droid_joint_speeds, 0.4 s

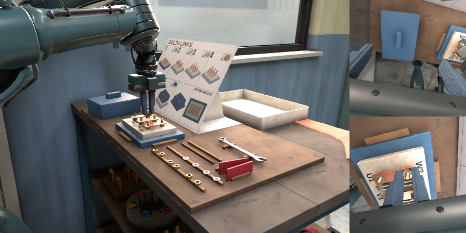R joints 97 -15 -113 52 -69 75 -27, 495 119 75, 1 -1 -100, 100 0 1, 15. L joints 108 52 -88 83 -81 106 -147, 498 321 266, 0 0 -100, 0 -100 0, 110. Torso joints 388. Base. Camera 79 -711 355, 50 81 -31, 85 -53 0

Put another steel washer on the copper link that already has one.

[-0.01, 0.00, 0.00, 0.00, 0.00, -0.01, 0.00, 0.73, 0.00, 0.00, 0.00, 0.00, 0.00, 0.00, 0.00, 0.00, 0.000, 0.000, 0.000, 0.000]
